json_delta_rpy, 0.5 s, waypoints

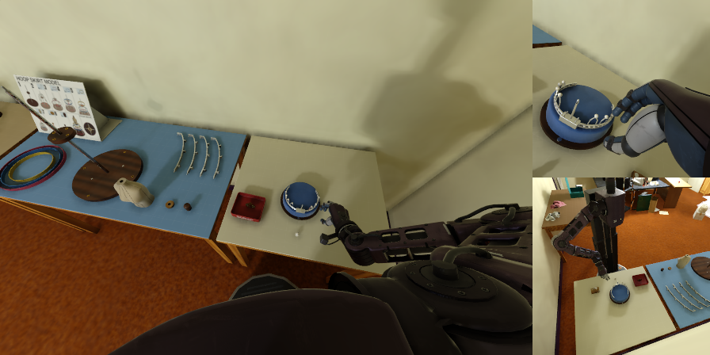R 336 -260 137, 33 16 -93, 90 -33 27, 27, tips 13 19 105, 20 59 106, 5 59 105, -8 34 55, -18 33 50. Base. Head -10 56. Camera 120 -16 754, 55 -9 -83, -17 -99 0

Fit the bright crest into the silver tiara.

{"arm": {"position": {"x": -25.8, "y": -114.5, "z": -18.8}, "rotation": {"roll": -8.4, "pitch": 11.7, "yaw": -3.0}, "thumb": {"thumb_x": 0.3, "thumb_y": -1.4, "thumb_z": -0.6}, "index": {"index_x": 0.1, "index_y": -0.2, "index_z": -0.7}, "middle": {"middle_x": 0.0, "middle_y": -0.1, "middle_z": 0.0}, "little": {"little_x": 0.2, "little_y": -0.1, "little_z": 0.0}}, "base": {"forward": 0.0, "left": 0.1, "turn_left": 0.0}, "head": {"pan": 0.0, "tilt": -0.1}}
